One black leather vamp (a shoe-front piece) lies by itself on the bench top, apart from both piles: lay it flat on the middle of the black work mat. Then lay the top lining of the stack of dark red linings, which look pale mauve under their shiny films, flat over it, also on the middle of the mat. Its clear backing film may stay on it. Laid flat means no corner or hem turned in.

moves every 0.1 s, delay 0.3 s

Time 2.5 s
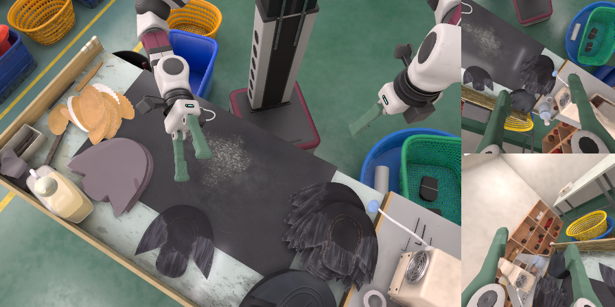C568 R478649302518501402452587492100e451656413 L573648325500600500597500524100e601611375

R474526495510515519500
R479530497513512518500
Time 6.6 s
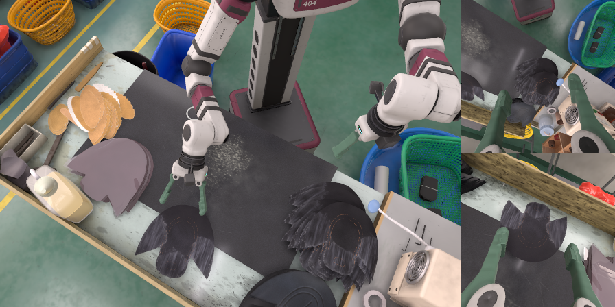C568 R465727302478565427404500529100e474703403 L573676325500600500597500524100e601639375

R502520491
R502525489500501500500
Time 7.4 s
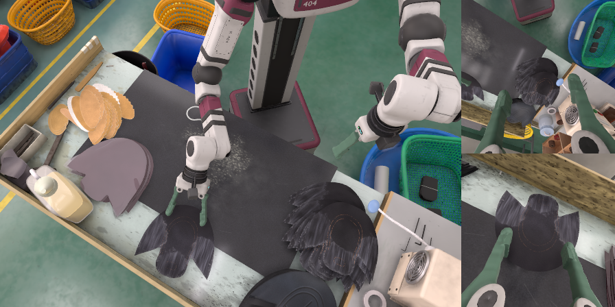C568 R465742297477565428405500530088e482705398 L573676325500600500597500524100e601640375

R500500500
hold
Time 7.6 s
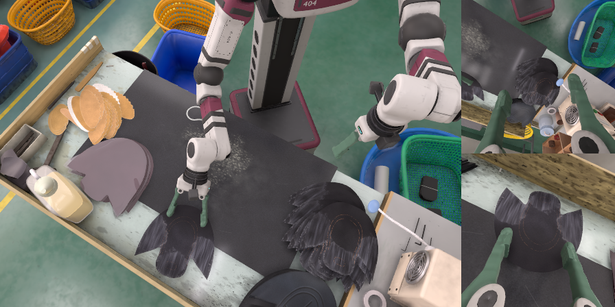C568 R466743297478565427405501530088e483705398 L573676325500600500597500524100e601640375

R500502500
R500504500
R500505500
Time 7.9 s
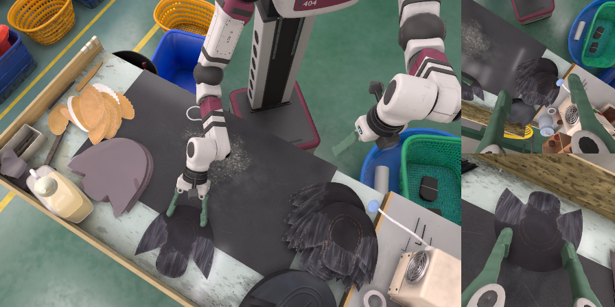C568 R465743297478565427405501530088e483705398 L573676325500600500597500524100e601640375

R500506500
R500506500
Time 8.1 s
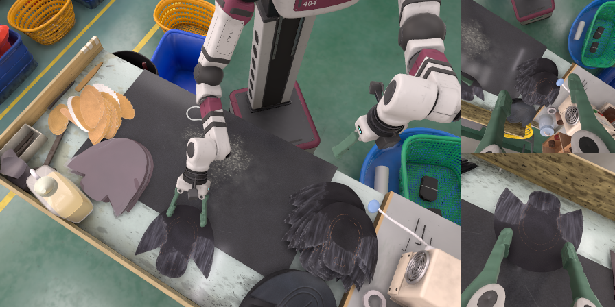C568 R465744297478565427405501530088e483705398 L573676325500600500597500524100e601640375

R500506500
R500500500
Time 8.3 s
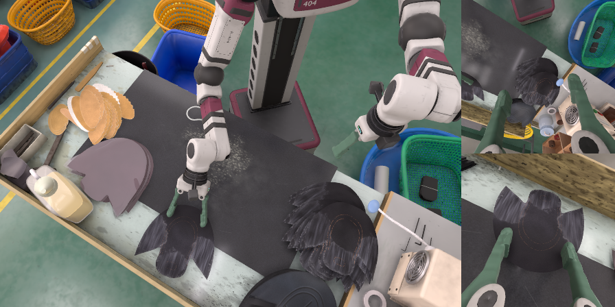C568 R465745297478565427405501530088e483706398 L573676325500600500597500524100e601640375

hold
hold
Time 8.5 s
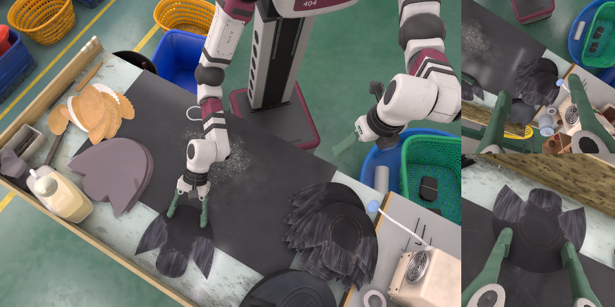C568 R465746297477564427405501530088e484706398 L573676325500600500597500524100e601640375

hold
hold
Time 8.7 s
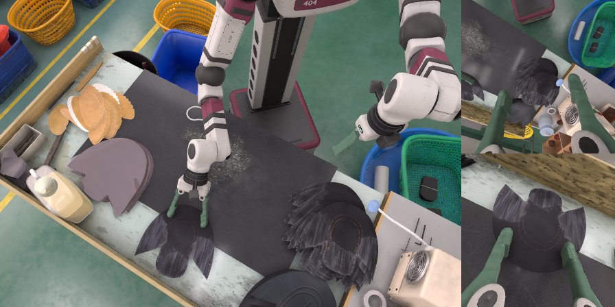C568 R466746297477564427405500530088e484706398 L573676325500600500597500524100e601640375

hold
R500508501
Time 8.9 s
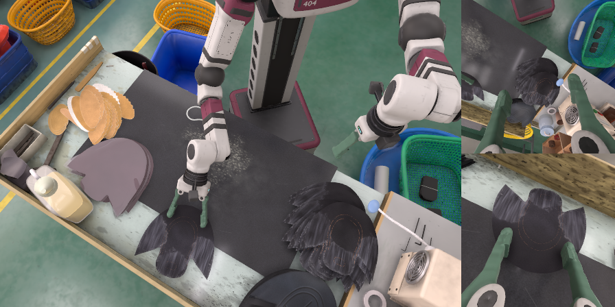C568 R465746297477565427405501530088e484706398 L573676325500600500597500524100e601640375

R500514501500500500490
R500515501501501499490
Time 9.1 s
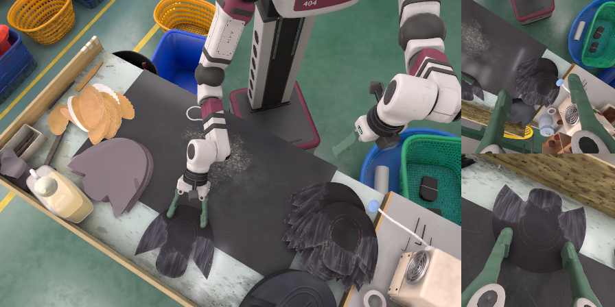C568 R465746297477565427405501530088e484706398 L573676325500600500597500524100e601640375

R500515501502501499490
hold
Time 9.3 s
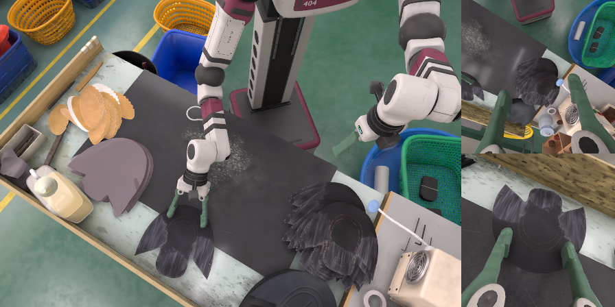C568 R465746297477564427405500530088e484706398 L573676325500600500597500524100e601639375

hold
hold
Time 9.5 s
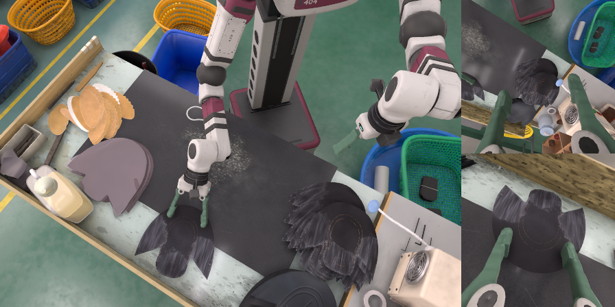C568 R465746297476563426405500530088e485706397 L573675326500600499597500524100e601640375

R499516501503500498490
R497516501503501498490
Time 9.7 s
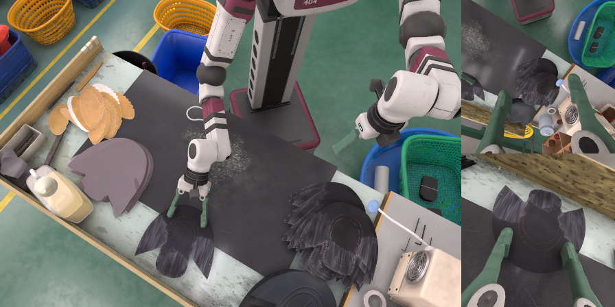C568 R465746297477562426405500530087e485706398 L573676326500600500597500524100e601640375

R497516501503501498490
R498516501503501498490
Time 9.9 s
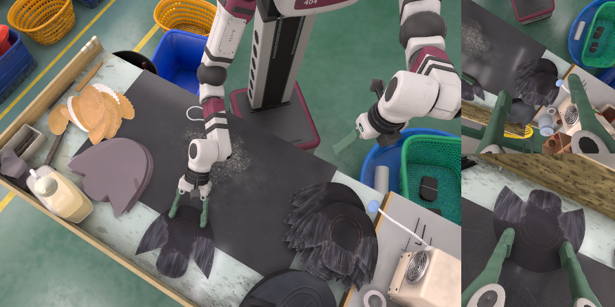C568 R466746297476562426405500530081e485706398 L573676326500600500597500524100e601640375

R498516500502501499490
R498516500502501499490
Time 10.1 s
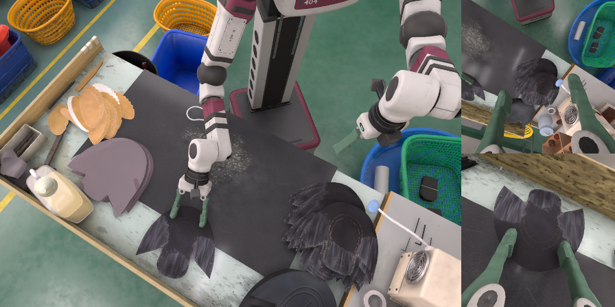C568 R466746297477563426405500530073e485706398 L573676326500600500597500524100e601640375

R498517501503501498490
R497517501503501498490
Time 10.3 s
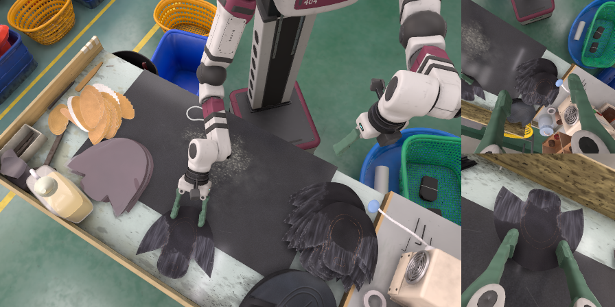C568 R466745297477563426405500530066e485706398 L573676326500600500597500524100e601640375

R497517501503501498490
R498517500503501498490
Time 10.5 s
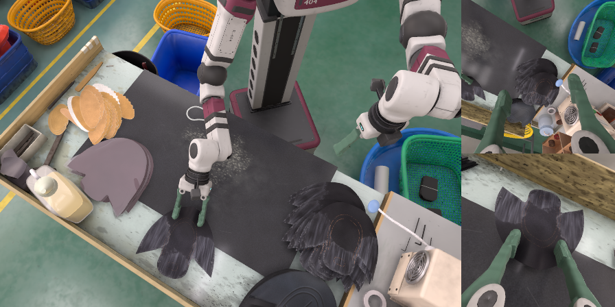C568 R466745297477562425405500530060e485706398 L574676326500600500597500524100e601640375

R498517500503501498490
R498517501503501498490
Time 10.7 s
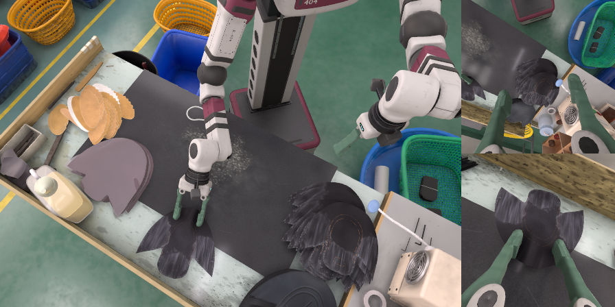C568 R466745297477562425405500530053e485706398 L573675326500600500597500524100e601640375

R498517501503500498490
R498517501503500498490
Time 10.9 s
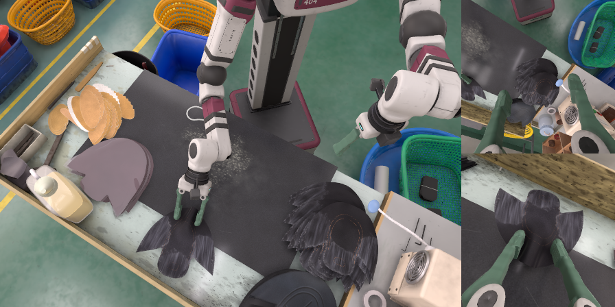C568 R466745297476562425405500530046e485706398 L573675326500600499597500524100e601640375

R498517501503501498490
R498516501503501498490
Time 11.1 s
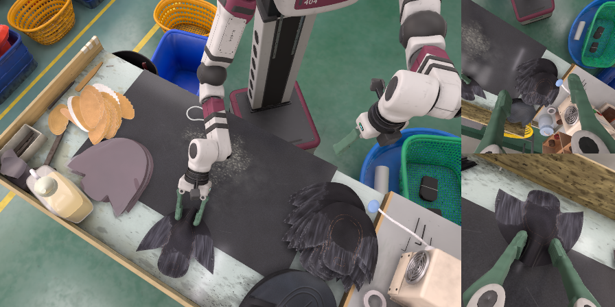C568 R466745297476562425405500530039e485706398 L573675326500600499597500524100e601640375

R499516501503501498490
R499516501503501498490
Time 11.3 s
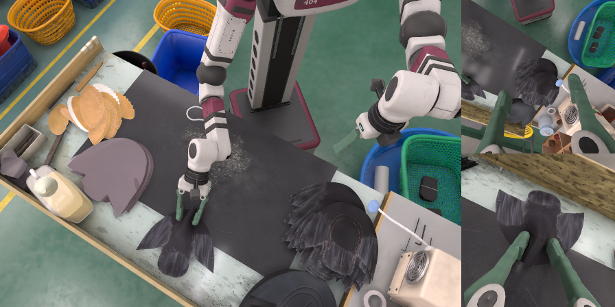C568 R466745297477562425404500529031e484706398 L573675326500600500597500524100e601640375

R499516501503501498490
R498516501503501499492
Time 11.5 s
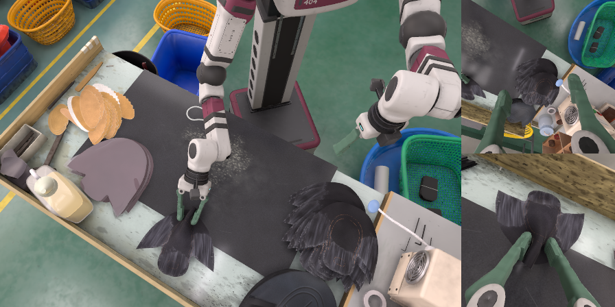C568 R466746297477562425404500529024e484706398 L573675326500600500597500524100e601640375

R498515501503501499494
R497515502503501498495
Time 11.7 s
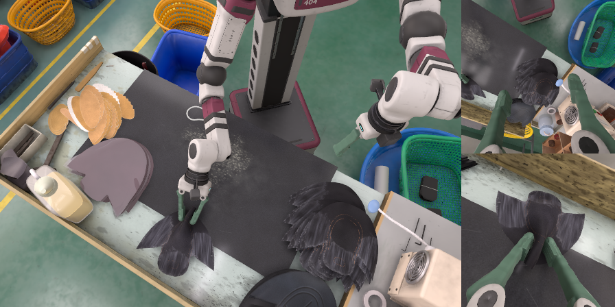C568 R466746297477562425404500529016e485706398 L573676326500600500597500524100e601640375

R497515502
hold
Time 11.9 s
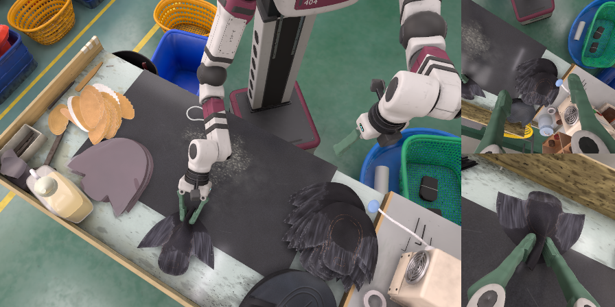C568 R466746297477562425404500529010e485706397 L573676326500600500597500524100e601640375

hold
hold
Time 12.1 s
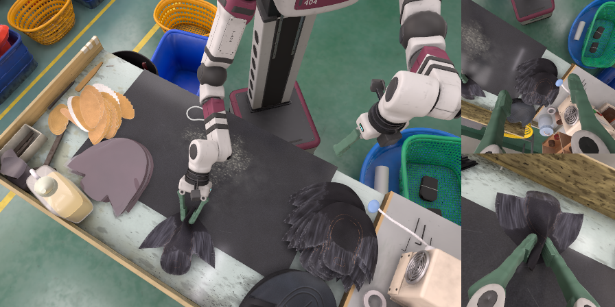C568 R466746297477563426404500529007e485706397 L573676326500600500597500524100e601640375

R498505504
R499496507
R500488514
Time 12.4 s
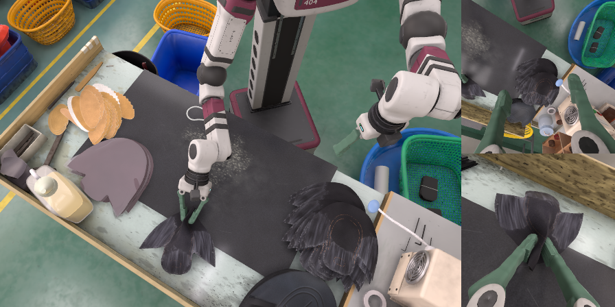C568 R466746297477563426404500530006e485706397 L573676326500600500597500524100e601639375

R504483522
R505486524
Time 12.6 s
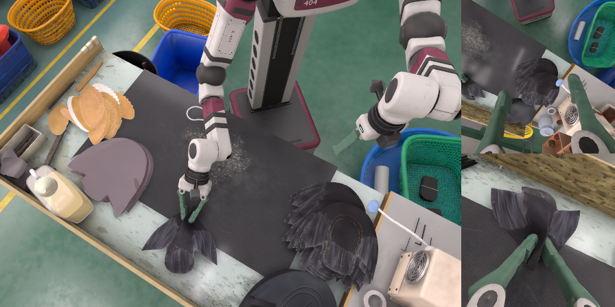C568 R466746298477564427405501530005e484706398 L573676325500600500597500524100e601640375

R505491520500500500490
R503496511
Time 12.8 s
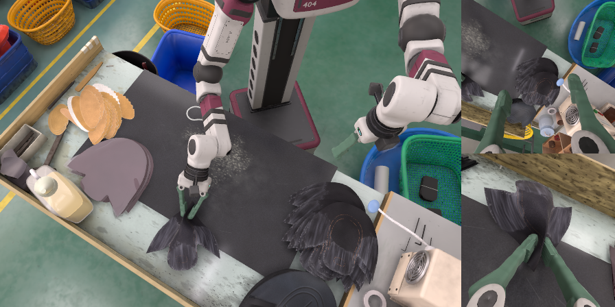C568 R466743301477565427405501530004e482707401 L572676324500600500597500524100e601639375

R500500502500500500500
hold
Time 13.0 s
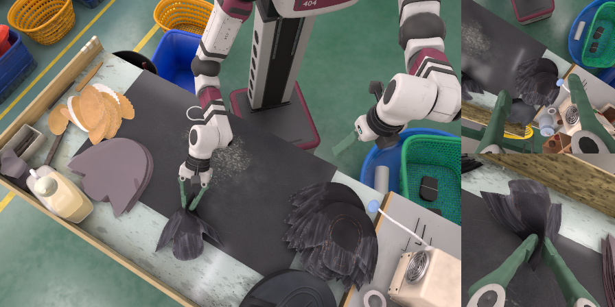C568 R467740307477565427405501530004e480707407 L573676325500600500597500524100e601639375

R500500500
hold
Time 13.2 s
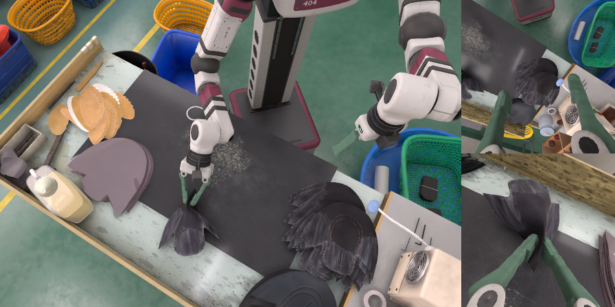C568 R468739309477565427405501530004e480708409 L573676325500600500597500524100e601639375

hold
hold
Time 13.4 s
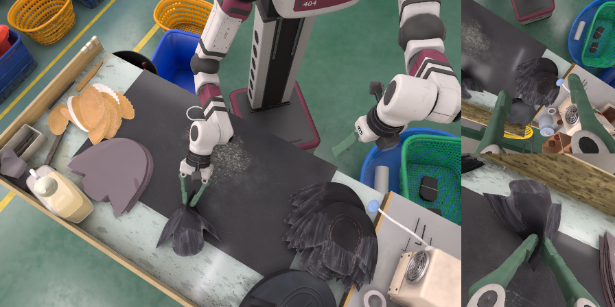C568 R468739308477565427405501530003e480708409 L573676325500600500597500524100e601639375

hold
hold
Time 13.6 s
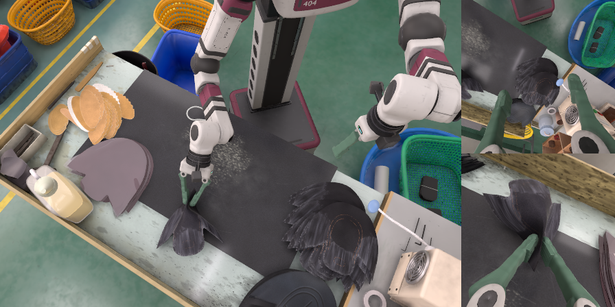C568 R468739308477565427405501530003e480708409 L573676325500600500597500524100e601639375

R501500502
R503500512
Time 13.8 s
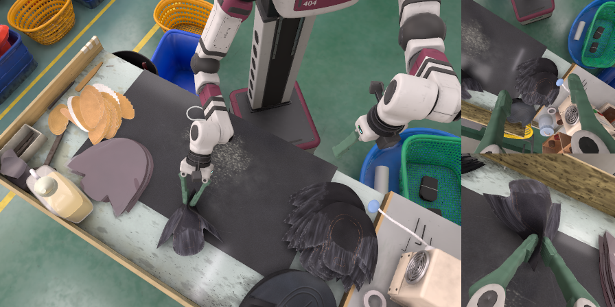C568 R468739308477565427405501530003e480708409 L573676325500600500597500524100e601639375

R506500524501500500500
R509500535501499500500
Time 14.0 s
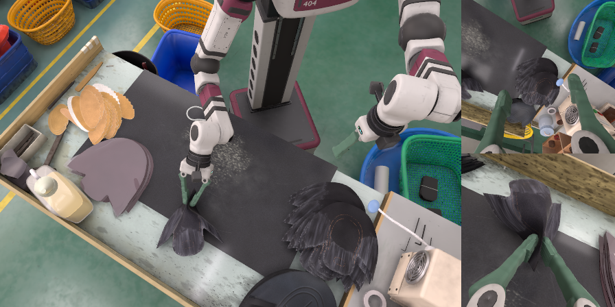C568 R468739308477565427405501530003e480708409 L573676325500600500597500524100e601640375

R510500542501499499500
R511501546502499499500
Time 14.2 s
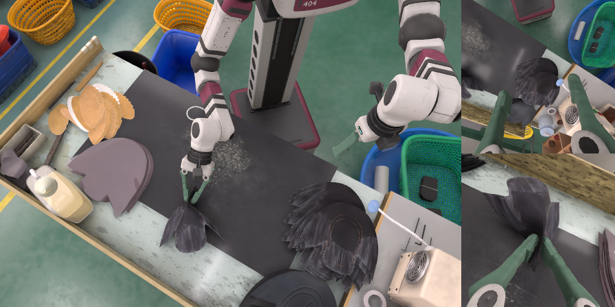C568 R469739312477565427405500530003e480708411 L573676325500600500597500524100e601639375

R512501546
R511501544502499500500
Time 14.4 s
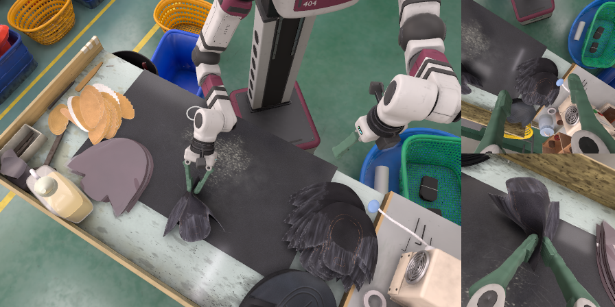C568 R471739320478565428405500530003e480710418 L573676325500600500597500524100e601639375

R511501542
R509502537502500499500
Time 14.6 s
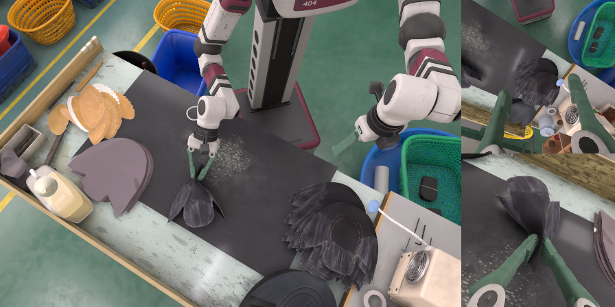C568 R474739331479566428404501529003e481711428 L573676325500600500597500524100e601639375

R507504531
R506505526
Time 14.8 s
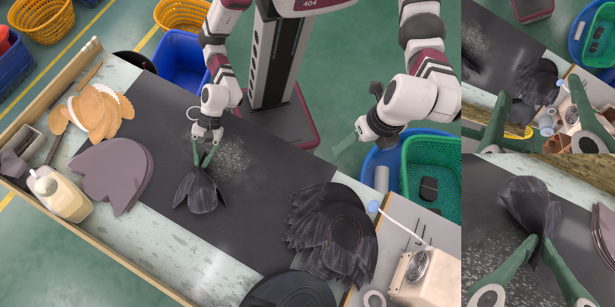C568 R476739340479567429404500529003e484711437 L573676325500600500597500524100e601639375

R506504521500499500540
R503502512500499500540
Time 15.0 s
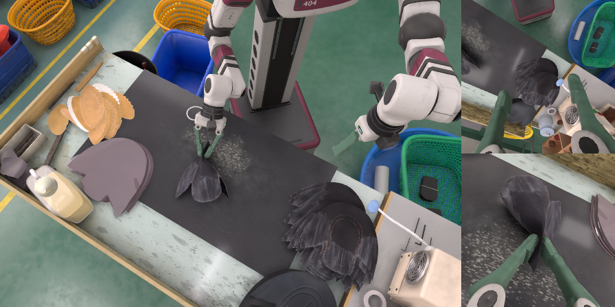C568 R478740348479568430404500529003e489711445 L573676325500600500597500524100e601639375

R501501504500500500540
R500501500500500500540
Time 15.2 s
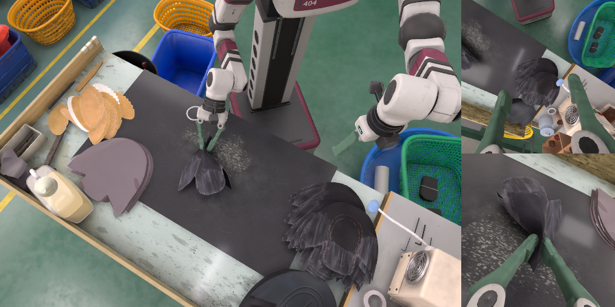C568 R479741353479568430404500529003e493710451 L573676325500600500597500524100e601639375

R500501499500500500540
R500500500500500500540
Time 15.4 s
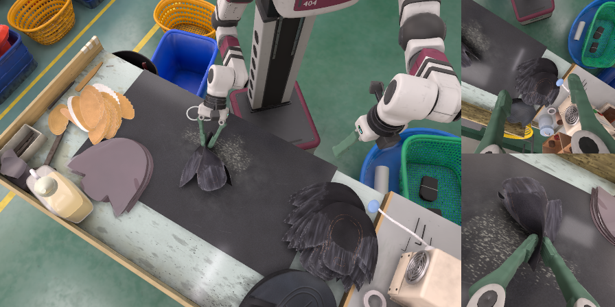C568 R480741355480568430404500528003e495709454 L573676325500600500597500524100e601639375

R500500500500500500540
R500500500500500500540
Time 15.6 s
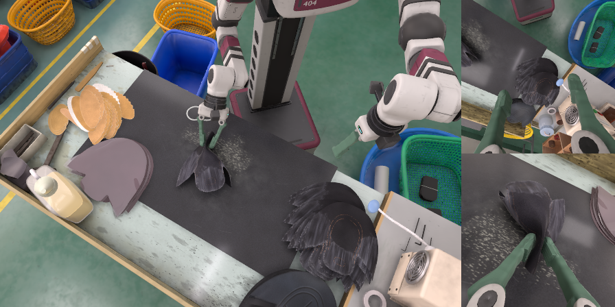C568 R480741355479568430404500528015e495709454 L573676325500600500597500524100e601640375

R500500500500500500540
R500500500500500500533
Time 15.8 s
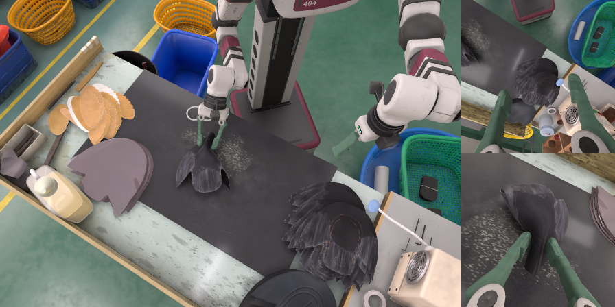C568 R480741355479568430404500528032e495709454 L573676325500600500597500524100e601640375

hold
hold
